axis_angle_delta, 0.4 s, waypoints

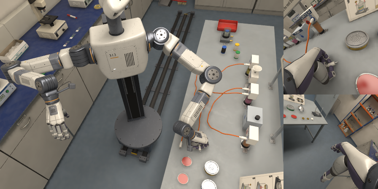R 421 -327 1116, 0 0 -100, 100 0 0, 96, tips 15 -12 123, 21 106 124, 4 106 125, -13 107 122, -28 104 102. L 554 317 795, 11 -1 -99, -12 -99 0, 1, tips 18 -34 106, 19 -57 107, 7 -44 67, -10 -40 60, -21 -39 54. Base. Camera 973 8 1928, -62 5 -78, 20 98 -10

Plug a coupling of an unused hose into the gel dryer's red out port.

right position: 0.0 0.0 0.0
left position: 0.0 0.0 1.3; rotation: -0.40 0.26 0.88 1.7; gripper: 0.0; thumb: 0.1 -1.4 -0.8; index: 0.3 1.3 -0.8; middle: 0.0 0.0 -0.3; ring: 0.0 -0.1 -0.2; little: 0.0 -0.2 -0.3
base: 0.0 0.0 0.0
